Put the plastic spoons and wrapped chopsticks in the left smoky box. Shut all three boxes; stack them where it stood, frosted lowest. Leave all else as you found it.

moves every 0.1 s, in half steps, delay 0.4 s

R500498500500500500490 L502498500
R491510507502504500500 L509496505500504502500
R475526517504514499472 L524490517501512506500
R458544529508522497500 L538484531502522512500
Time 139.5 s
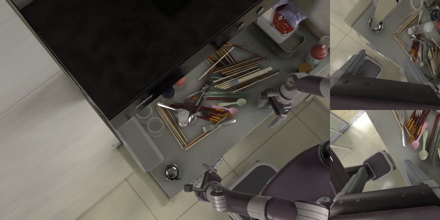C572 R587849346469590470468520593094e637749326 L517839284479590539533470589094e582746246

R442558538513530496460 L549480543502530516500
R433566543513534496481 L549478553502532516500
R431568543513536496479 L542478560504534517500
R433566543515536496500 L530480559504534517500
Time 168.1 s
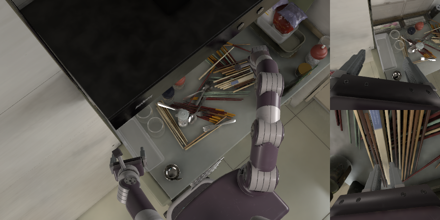C572 R588886411512599505461500592024e575783355 L451809304486577563598500521094e495729221

R498496498
R496496497
hold
hold
hold
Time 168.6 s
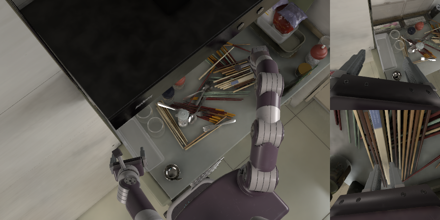C572 R588886411513599505461500592024e576783355 L451809304486577563598500522094e495729221

R500500498
R498504498
R496506497
R496506497
R498506498
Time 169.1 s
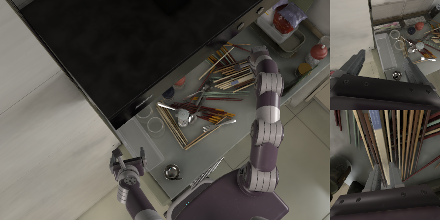C572 R588886411513599505461500592024e575783355 L451809304486577563598500522094e495729221

R499506496
R497506495
R496506497502500498500
R498506498
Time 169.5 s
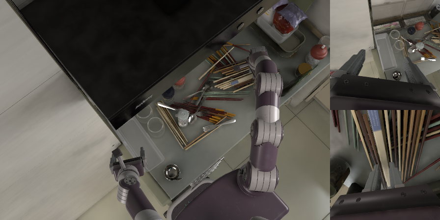C572 R588888411513599505461500592024e575784356 L451809304486577563598500522094e495729221

R499506496
R501506496
R500508498
R500508498
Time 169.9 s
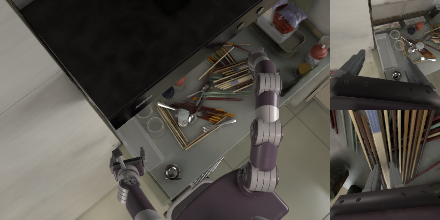C572 R587890411513599506461500592024e575786356 L451809304486577563598500521094e495729221

R500506498
R500496498
hold
hold
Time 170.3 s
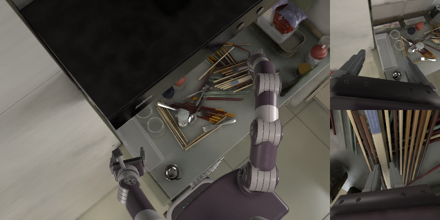C572 R587892411513599506461500592024e575787356 L451809304486577563598500522094e495729221

hold
hold
hold
hold
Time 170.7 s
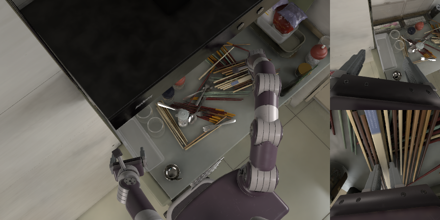C572 R587892411513599506461500592024e575787357 L451809304486577563598500522094e495729221

hold
R498496498500500500476
hold
hold
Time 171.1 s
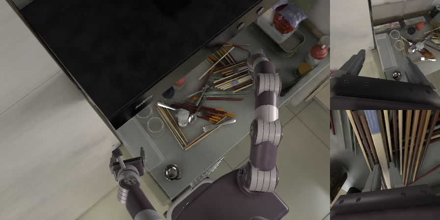C572 R587892411513599506461500592024e575787357 L451809304486577563598500522094e495729221

R501498496
hold
hold
hold
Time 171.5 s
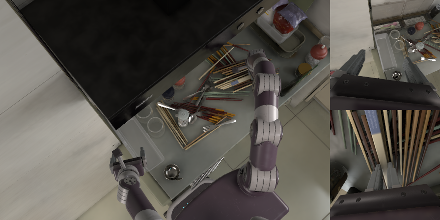C572 R587892411513599506461500592016e575787357 L451809304486577563598500522094e495729221

hold
hold
R498482498
R496464497
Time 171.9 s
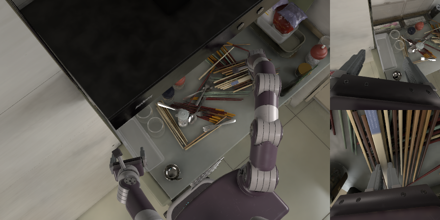C572 R587892411513599506461500592016e575787357 L451809304486577563598500522094e495729221

R483444494502498502500
R467428491504498503500
R453416489504496503500
R443410488503494505500
R439410488505494505500
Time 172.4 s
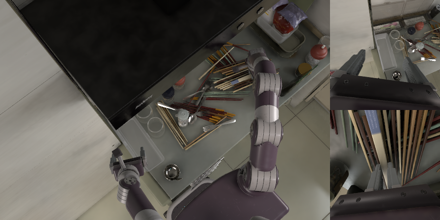C572 R587888411513599506461500592016e574784356 L451809304486577563598500521094e495729221

R433414485505496505500
R422426483505496505500
R408442481505494505500
R398464480505492505500
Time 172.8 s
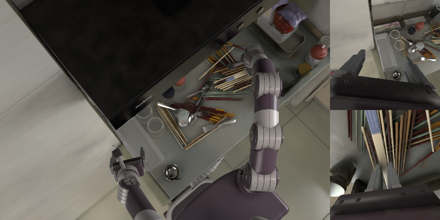C572 R577872409511599510458495591016e570770350 L450809304486577563598500522094e495729221

R394482479505492507500
R394494479507494507500
R392496477507494507500
R390496477507494505500
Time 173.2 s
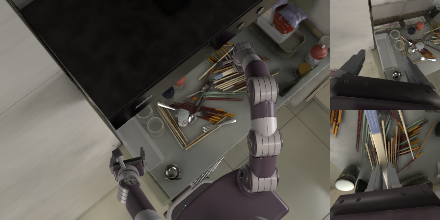C572 R561856406508598515455490589016e562758341 L451809304486577563598500522094e495729221

R390498477507494505500
R392498479507492507500
R392498479507492507500
R392498477507494507500
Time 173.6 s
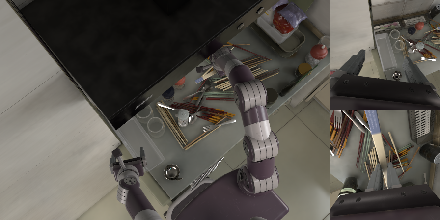C572 R538854402504598520451484586016e552755337 L450809304486577563598500522094e495729221

R392498477507494507500
R392498479507492505500
R392498479507492505500
R392498477507494507500
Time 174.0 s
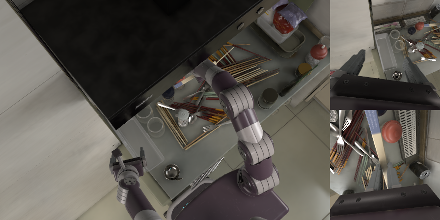C572 R515854398499597526448478582016e541756333 L450809304486577563598500522094e495729221

R392498477507494507500
R392498479507492507500
R392502479507492505500
R394512479507494505500
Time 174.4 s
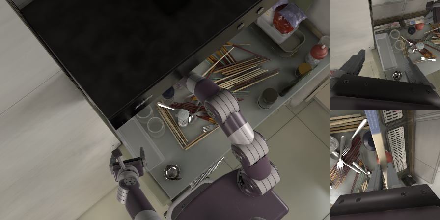C572 R492854393495595531445472578016e530760330 L450809304486577563598500522094e495729221

R398526478507494505500
R410546482
R421566485
R437578489
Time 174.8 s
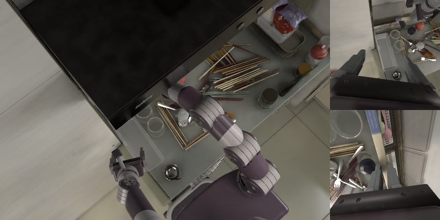C572 R468854389490593535442466574016e518767327 L450809304486577563598500522094e495729221

R450580493
R466576499
R475572503
R485560504
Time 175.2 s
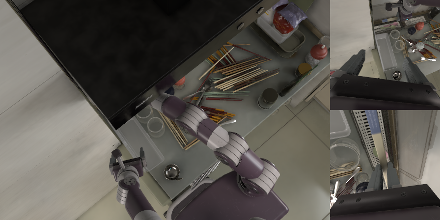C572 R448864385488592537441464572016e507783326 L450809303486577563598500522094e495729221

R491546505502500502512
R495524503
hold
hold
